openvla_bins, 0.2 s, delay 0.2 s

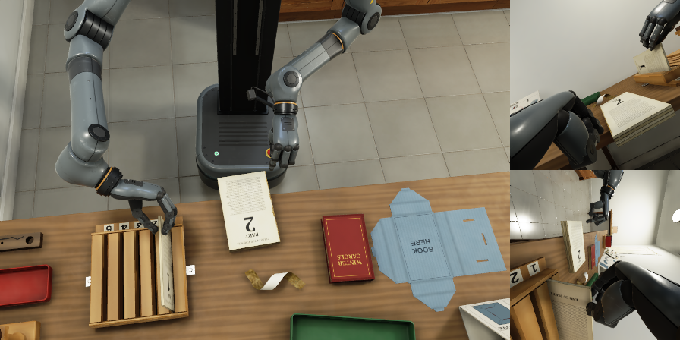R -216 126 995, 26 92 31, 95 -30 11, 10, tips 18 36 122, 25 63 125, 6 62 124, -14 60 122. L 51 -12 1179, -18 82 55, -20 -57 79, 0, tips 23 -44 81, 23 -47 124, 6 -44 75, -13 -40 67. Base. Camera 1975, 5 -41 -91

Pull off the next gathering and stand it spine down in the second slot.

152 105 137 141 131 129 93 128 128 128 128 127 128 128 128 128 128 128 128 130 133 128 128 124 130 0 128 128 128 128 128 128 128 128 128 128 128 128 128 128 128
